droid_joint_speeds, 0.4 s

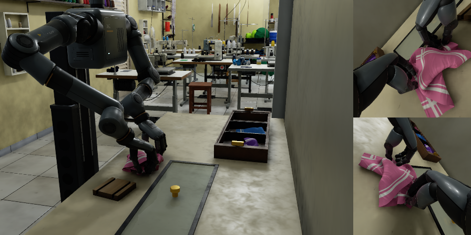R joints -18 79 -26 113 84 -21 -34, 380 -366 18, 2 1 -100, 74 67 2, 8, tips 17 35 124, 25 62 125, 6 56 125, -14 60 121. L joints 33 -6 -88 74 -5 -74 85, 369 -229 17, 0 1 -100, -96 28 1, 15, tips 16 -30 124, 25 -63 124, 6 -59 124, -13 -56 121. Torso joints 759. Base. Camera 792 -1399 501, -26 93 -26, 96 26 -1

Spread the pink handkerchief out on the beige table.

[0.01, -0.01, 0.00, -0.01, 0.00, 0.00, 0.00, 1.00, 0.000, 0.017, 0.000, -0.001, -0.017, 0.001, 0.000, -0.018, 0.001, 0.001, -0.012, 0.000, 0.00, 0.01, 0.00, 0.01, 0.00, -0.01, 0.00, 1.00, 0.000, -0.011, -0.001, -0.001, 0.011, 0.000, 0.000, 0.013, 0.000, 0.001, 0.014, -0.002, 0.000, 0.000, 0.000, 0.000]
